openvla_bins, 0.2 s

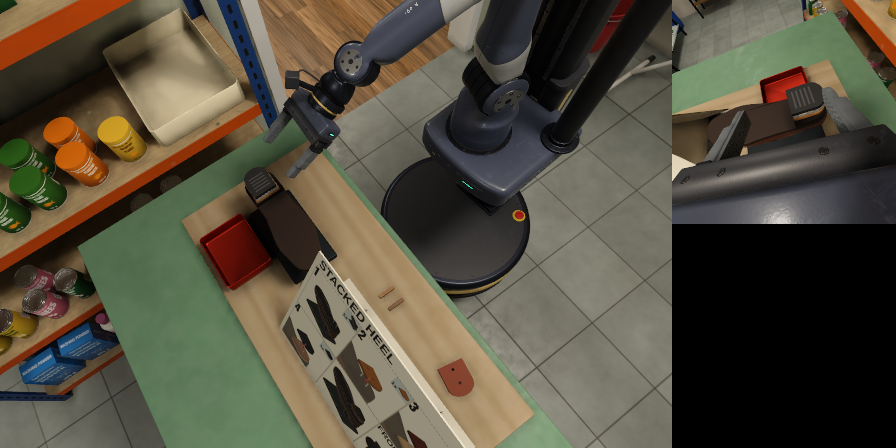R -108 -138 830, -65 64 40, -52 -76 38, 87. Base. Camera 955, -9 -39 -92

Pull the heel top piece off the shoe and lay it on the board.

104 131 141 134 134 114 203 128 128 128
